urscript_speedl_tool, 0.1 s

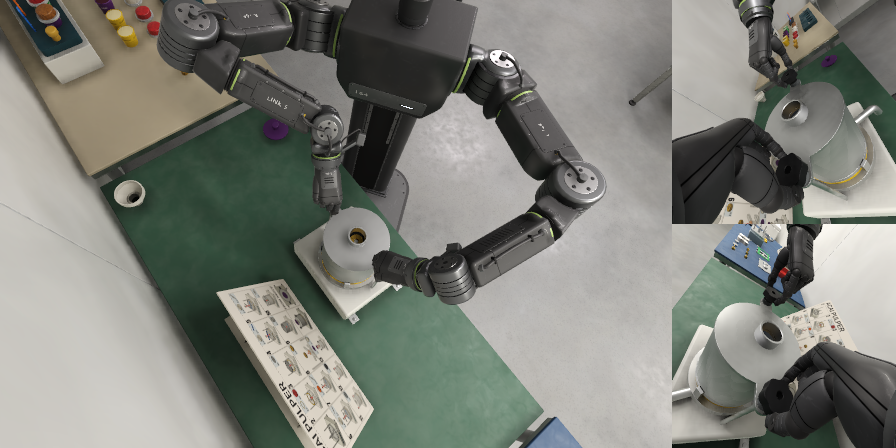R 50 821 368, 0 100 1, 11 1 -99, 19, tips 9 16 104, 13 59 105, 5 37 53, -8 34 48, -18 34 43. L 172 819 208, -1 100 0, 88 1 -48, 19, tips 12 -18 104, 12 -62 105, 5 -37 53, -8 -34 48, -18 -35 43. Base. Camera 1844, 7 93 36, 100 -7 0

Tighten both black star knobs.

speedl(in_tool([-0.012, -0.003, 0.004, 0.00, 0.00, 0.00]), a=5) # right
rq_move(241) # right
set_thumb([0.012, 0.003, 0.002]) # right
set_index([0.000, 0.000, 0.000]) # right
set_middle([0.000, 0.000, 0.000]) # right
set_ring([-0.005, 0.009, -0.012]) # right
set_little([0.000, 0.000, 0.000]) # right
speedl(in_tool([-0.005, 0.000, 0.004, 0.00, 0.00, 0.00]), a=5) # left
rq_move(243) # left
set_thumb([0.000, 0.000, 0.000]) # left
set_index([0.000, 0.000, 0.000]) # left
set_middle([0.000, 0.000, 0.000]) # left
set_ring([0.000, 0.000, 0.000]) # left
set_little([0.000, 0.000, 0.000]) # left
set_base([0.000, 0.000, 0.00])
